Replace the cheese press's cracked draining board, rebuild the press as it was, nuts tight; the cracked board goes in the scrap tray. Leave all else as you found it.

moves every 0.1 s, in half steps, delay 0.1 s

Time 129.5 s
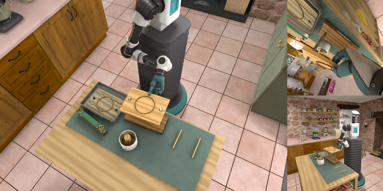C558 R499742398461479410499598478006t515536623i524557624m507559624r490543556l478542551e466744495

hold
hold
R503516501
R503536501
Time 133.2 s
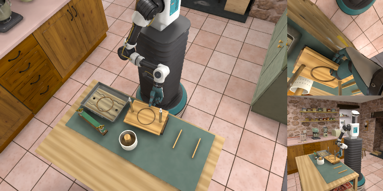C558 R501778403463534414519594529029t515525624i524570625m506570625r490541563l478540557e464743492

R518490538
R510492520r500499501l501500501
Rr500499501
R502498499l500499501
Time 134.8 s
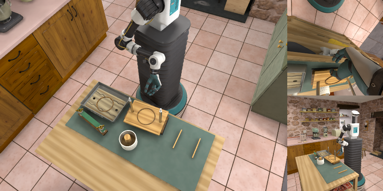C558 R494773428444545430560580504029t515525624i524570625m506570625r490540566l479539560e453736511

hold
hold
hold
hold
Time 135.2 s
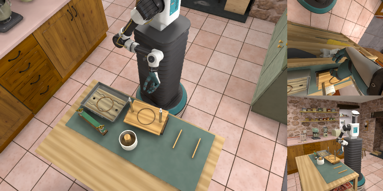C558 R494773429444547432562579503029t515525624i524570625m506570625r490540566l479539560e453735512

hold
B496497494
B489492483
B481486471
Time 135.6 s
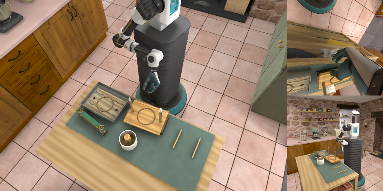C558 R491773430442546433561579501029t515525624i524570625m506570625r490540566l479539560e450735514

B475481463
B470477456
B468476451
R501496502 B468477451
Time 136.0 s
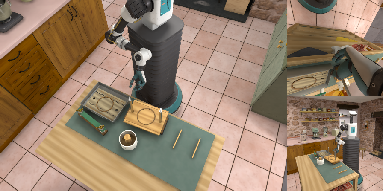C558 R462773437434547441562579494029t515525624i524570625m506570625r490540566l479539560e433735525

B470478454
B474481460
B480485469
B487490480
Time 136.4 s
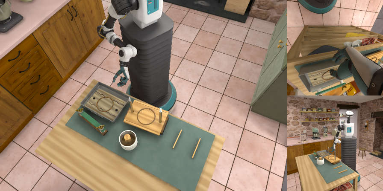C558 R437773448428547449561578486029t515525624i524570625m506570625r490540566l479539560e420736539

hold
hold
hold
hold
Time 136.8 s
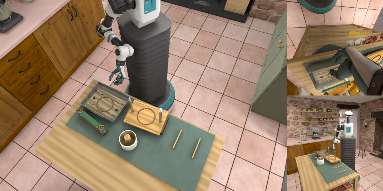C558 R435773449427547450560579486029t515525624i524570625m506570625r490540566l479539560e419736540

hold
hold
hold
hold
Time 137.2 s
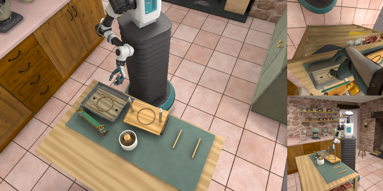C558 R435773449427547450560579486029t515525624i524570625m506570625r490540566l479539560e418735540

hold
R513480484498502496500t500493500i500506500m500506500
R520460466494506492500t500481500i500518500m500518500
R529442438488512486500t500470500i500529500m500529500
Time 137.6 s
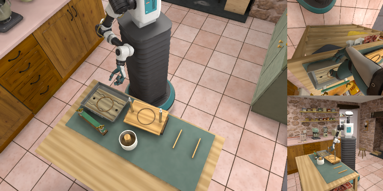C558 R437769445428548451563576482054t514513624i524582626m506582626r490540566l479539560e417736536

R533438417483520481500t501470499i499529499m500529500
R534438398480530478500m500519499
R530444388480538478500
R521452383477544477500i500501500
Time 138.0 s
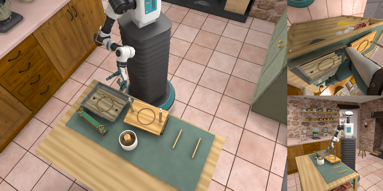C558 R442758425425553460566562459096t515488623i523606624m506606625r490540566l479539560e418741514

R516454381477548475500
R511454381476550473500
R507454380476552473500
R503454380475554471500
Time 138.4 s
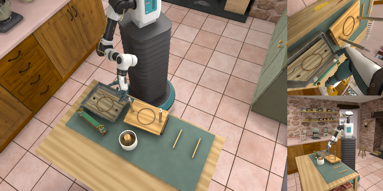C558 R444750402425562477556542429096t515488623i524606624m506606625r490540566l479539560e426741490

R501452381474556469500
R497452382474556468500
R497450382475558465500
R495448383473560461500
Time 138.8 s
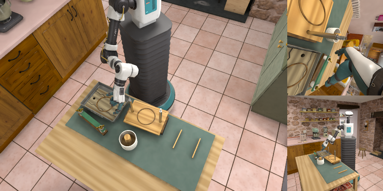C558 R443741379435576494530518406096t515488623i524606624m506606625r490540566l479539560e436736470

R496448385474562457500
R499452386473564455500
R504456388475566454500
R514466393476564452500
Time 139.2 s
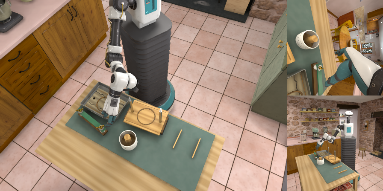C558 R444733357462592504488499401096t515488623i524606624m506606625r490540566l479539560e449723452

R524478399476562452500
R541504416479556455500
R557530433484546461500
R568562461488530470500
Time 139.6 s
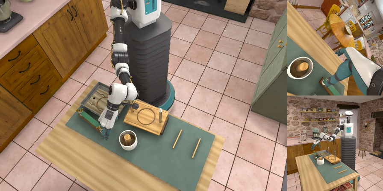C558 R451734342489599502455497411096t515488623i524606624m506606625r490540566l479539560e462708440

R569584484492516480500
R565602506497506488500
R553602519500498494500
R538584525501494497500
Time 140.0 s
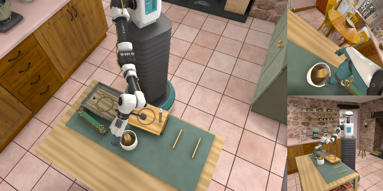C558 R464752340499600500449499414096t515488623i524606624m506606625r490540566l479539560e469710442

R525562524
R512530514500496500500
R506510508
hold
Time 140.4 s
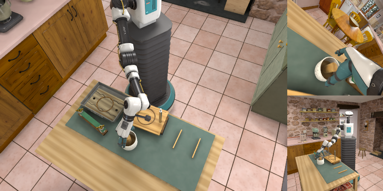C558 R467762343500600500451500413096t515488623i524606624m506606625r490540566l479539560e470714445

R502496504
hold
hold
hold
R498494505
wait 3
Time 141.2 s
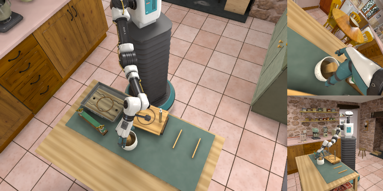C558 R467761343500600500451500413096t515488623i524606624m506606625r490540566l479539560e469715445

hold
Rt500497499i500504498m500502499r500500501
Rt499489495i499513494m500508496r499501515l500499505
Rt500482489i498516490m499513492r497523541l499506528
Rt501481486i498521484m498519487r496566545l494540544
Rt500486489i498513489m498513490r497585521l489578524
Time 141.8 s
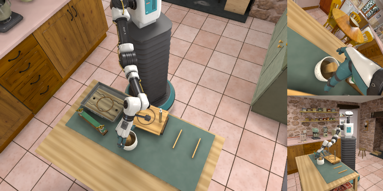C558 R467761343500600500451500413096t516470613i522623614m505620617r487564609l478547591e469715445

Rt498493493i499507492m499510491r501559500l492574497
Rt497497497i500501498r502525492l496543482
Rr501511494l501514488
R500498504t501504503i500494505m500495505r500499503l502495504
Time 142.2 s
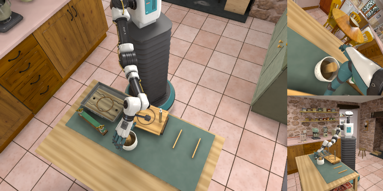C558 R467761343500600500451500413096t513464607i521629607m504630608r488627607l470621588e469715445

R498512505t502512509i500488510m500489510r500491508l502490510
R496530506i500488510m500489510r500488509l501495505
R496542506t501510507i500489508m500489508r500495504l500498502
R496544506499500498500t500506504i500494504m500494504r500496503
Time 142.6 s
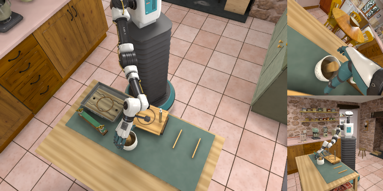C558 R466767343500600500451500413096t515475616i521617618m504618619r488617616l472613596e469715445

R498538505t500505503m500496502
R498528505t500500501i500497501
R500512504t500506502i500491503m500495501
Rt500497499i500501500m499500500
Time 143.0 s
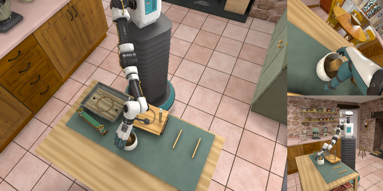C558 R466773343500600500451500413096t515482620i521608622m504612621r488614618l472612597e470715445

Rt500505501i500499500m500499500
Rt500499499i500504498m500502499
Ri500502499
R502496504t500502502i500499502m500497503r500494503l500496503
Ri500497502m500497503
Ri500494504m500496503r500495503l500492506
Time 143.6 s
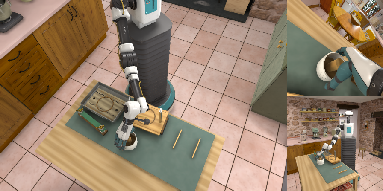C558 R466774344500600500451500413096t515483621i521611622m504611623r488610620l472609599e470715445

Rt500505502i500493503m500494502r500495502l500493504
Rm500494501r500495501
Rt500504502i500501500m500495501r500495500l500499501
Rt500498499m500494500r499495500l500501500
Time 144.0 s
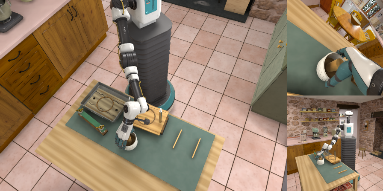C558 R466773343500600500451500413096t515486622i521608623m504604625r488604622l472602603e470715445

Rm500494501r499495500
Ri500499500m500499500r500495500l501498501
Rt500513504i500492503m500498501r500499500l501496502
Rt500526505i500486504m500494500
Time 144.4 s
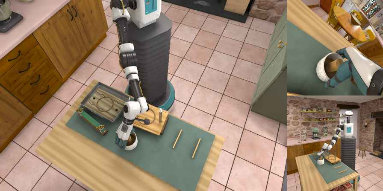C558 R466774343500600500451500413096t515485621i521607623m504601625r487598622l472601604e470715445

Rt501535505i499482505m500491501
Rt501532504i499482504m500490500
Rm500489500
Ri499481504
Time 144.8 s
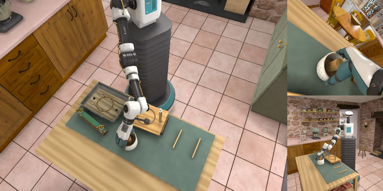C558 R466773344501600500451501413096t515490623i521605624m504602625r487599622l473599605e470715445

Ri499483504
hold
R500494504
R500478504
R499458503
R499436503i499482504m501487501r500499500
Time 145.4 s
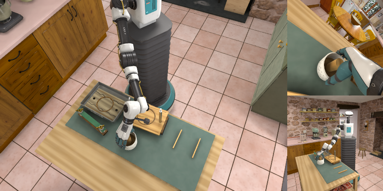C558 R466771344500600500451501413096t515491624i521605624m503603625r487600622l473599605e469716446

R502426504t500529503r501495501
R502430504
R500442504
R499464503
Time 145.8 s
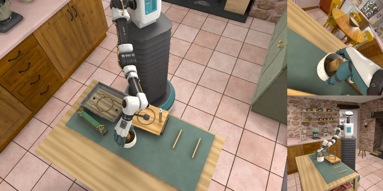C558 R466758344500600500451500413096t515490624i521604625m504602626r487598622l473599605e467716446

hold
R502494504
hold
hold
R517494521498498501500
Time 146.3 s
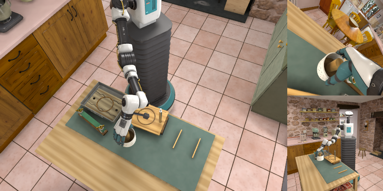C558 R466757344500600500451500413096t515490624i522604625m504602626r487598622l473599605e467716446

R536492539497494499500
R553494560499492498500
R560492568498492496500
R564494571498492496500
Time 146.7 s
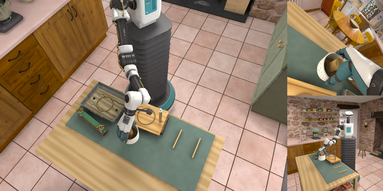C558 R475757353502600499455500411096t515490624i522604625m504602626r487598622l473599605e468725453

R562492572498492496500
R557494570499492498500
R551496572
R545496572500496500500
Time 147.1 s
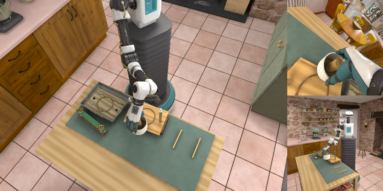C558 R485756365503600498459499409096t515490624i522604625m504602626r487598622l473599605e471734463

R538496571
R532500567
R524506559
R516512539
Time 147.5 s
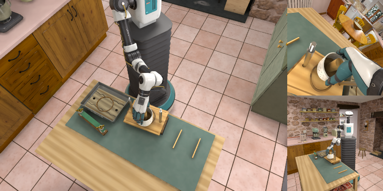C558 R492757379503600498460499408096t515490624i522604625m504602626r487598622l473599605e475739473

R508516520
R503516507t500528503i498483504m502487500r500496500
R502514504
R501508502
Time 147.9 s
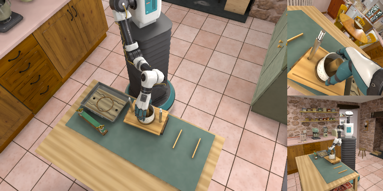C558 R493761382503600498460499408096t515490623i522605625m504602626r487598622l473599605e475741476

Rr500499500
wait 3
Rt500521503i498487503m501491500
Rt500507501i499496501m500497500r500499500
Rt500499500i500501500m500501500r500501500l500501500
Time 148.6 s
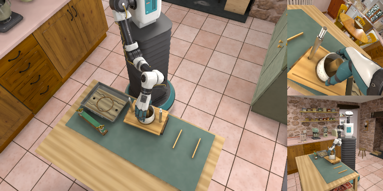C558 R493762382503600498460499408096t515489623i521605625m504602626r487598622l473599605e475741476

Rt500497500i500503499m500503500r500504500l500503499
Rt500496499i500505498m500505499r500506500l500504498
Rt500489494i500511493m500514493r500516495l500512492
Rt500489492i500511493m500510494
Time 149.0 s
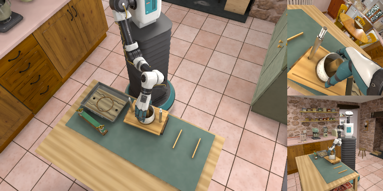C558 R493762382503600498460499408096t515482621i521611622m504609624r487606621l472605602e475741476

Rt500494496i500504497r501510496l500508494
Rt502500499l499504497
Rt502501501l499504497
Rt501501500
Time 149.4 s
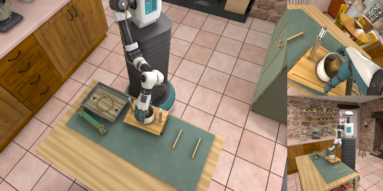C558 R493762382503600498460500408096t517477617i521615618m504615620r488616617l473610598e475741476

Rt500501500
R502494504
R502482504
R501464502
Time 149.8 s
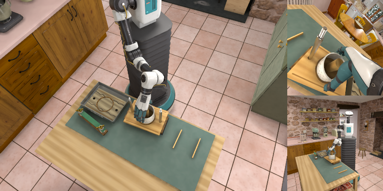C558 R493762382503600498460500408096t517478617i521615619m504615620r488616617l472613596e475741476

R501442502t499500500
R501432502
R501438502
R501452502t499500500
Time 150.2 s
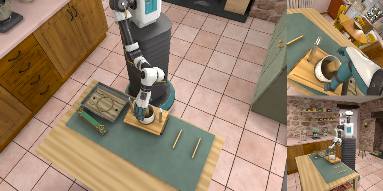C558 R493751382503600498460499408096t516479618i521615619m504615620r488616617l472613596e477738472

R502472504
hold
hold
hold
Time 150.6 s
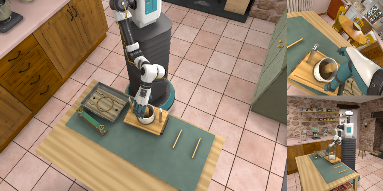C558 R493747382503600498460500408096t515479618i521615619m504615620r488616617l472613596e478737471

hold
hold
hold
R501498502
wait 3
R479496491t500509505i500489506m500490505r500486505l500489507
R454498478t500511506m500489506
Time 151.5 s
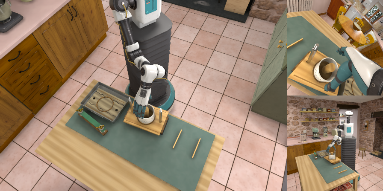C558 R493747381503600498460500408096t515480619i521613620m504613621r488613618l472610598e477737471

R422500463501502502500i500487505m500490504r500488503l500488507
R402502456501504502500t500510503i500489502m500490502r500489501l500489505
R389502457500504504500t500510502i500490501m500487501r500487500l500488504
R385504463500504504500i500488500m500488500r500487500l500494502
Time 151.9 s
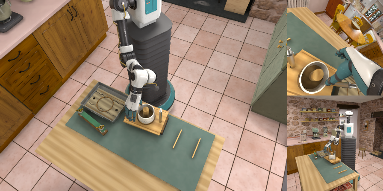C558 R472749371501600499458499409084t515496625i521595626m504595626r488592621l473587610e461735464

R385506472499504503500t500509500i500488500m500489500r500495500l499498500
R382506477501506502500t500510500i500496500m500495500r500495500
R383508483501506502500t500509500i500496500m500495500
R381510489501508502500t500501500i500497500m500498500
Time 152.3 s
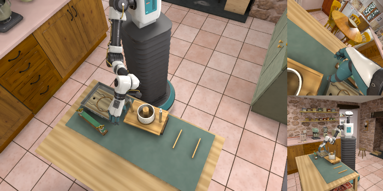C558 R451750367500600499455500410066t515506625i521587626m504587626r488586621l473584611e440731462

R380514497499508503500t500509500i500490499m500495499
R379516504498508501500t500502500i500499500m500498500
R381520515498508501500t500502499i500502500
R386526523498508501500
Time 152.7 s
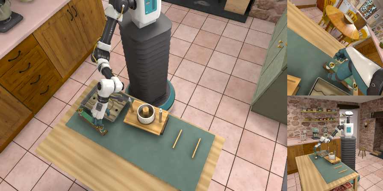C558 R425755367499600499450499413059t515510625i521583625m504584625r488585621l473584611e418723466

R393538533501506502500
R405544541500506500500
R429542542502504499500
R456534535
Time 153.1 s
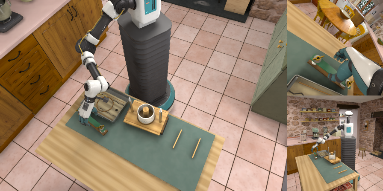C558 R408763374499600499448499415060t515509624i521584625m504584626r488585621l473584611e399710474

R481520523502502499500
hold
R501498502
hold
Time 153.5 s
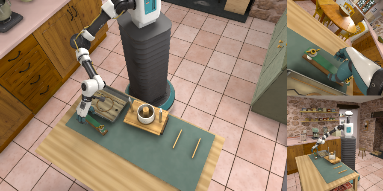C558 R406766376500600500447500415060t515509624i521584625m504584626r488585621l473584611e396707475

hold
hold
R501514502t500502500i500499500r500497500l500502498
R501532502t500509500i500496500m500498500l500501498
